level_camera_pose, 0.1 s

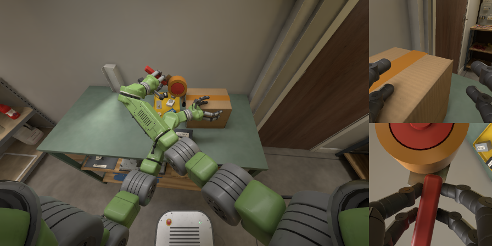R -126 430 628, 33 32 89, -52 85 -11, 16, tips 19 -14 146, 18 18 144, -18 11 144, -18 -20 148. L 156 531 526, 87 12 49, 48 4 -87, 100, tips 19 58 146, 18 -58 147, -18 -58 147, -18 58 147. Base. Head 0 52. Camera 1607, 0 79 61, 100 0 0
R468607407533532589448585489016t500500500i500500500m500500500r500500500 L539633381587512549548504413100t500500500i500500500m500500500r500500500 B500500500 E500500

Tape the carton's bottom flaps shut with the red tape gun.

R473606407532533589445583489001t499525486i500467485m500473487r500536482 L539636381586515548549500413100t500500501i500499500m500499500 E499500
